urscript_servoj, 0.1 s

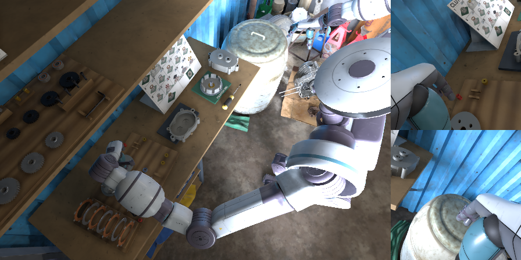R joints 62 140 -78 133 65 -11 49, 299 -654 151, 0 0 -100, 94 -35 0, 119, tips 21 -14 152, 30 130 154, 6 130 155. L joints 78 44 -24 75 74 -84 -36, 848 412 143, 0 -1 -100, -69 72 -1, 50, tips 21 -10 153, 21 -106 155, 9 -54 93. Torso joints 447. Base. Camera 327 560 1185, 23 -37 -90, -89 -45 -5
servoj([1.0821, 2.4383, -1.3658, 2.3149, 1.1412, -0.1895, 0.8479]) # right
rq_move(0) # right
set_thumb([0.021, -0.014, 0.152]) # right
set_index([0.030, 0.130, 0.154]) # right
set_middle([0.006, 0.130, 0.155]) # right
servoj([1.3625, 0.7611, -0.4144, 1.3062, 1.2968, -1.4712, -0.6261]) # left
rq_move(148) # left
set_thumb([0.021, -0.010, 0.153]) # left
set_index([0.021, -0.106, 0.155]) # left
set_middle([0.009, -0.054, 0.093]) # left
set_torso([0.447])
set_base([0.000, 0.000, 0.0000])

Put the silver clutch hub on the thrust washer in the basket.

servoj([1.0810, 2.4378, -1.3652, 2.3143, 1.1418, -0.1894, 0.8477]) # right
servoj([1.4035, 0.7681, -0.4095, 1.1724, 1.2949, -1.4701, -0.7287]) # left
rq_move(149) # left
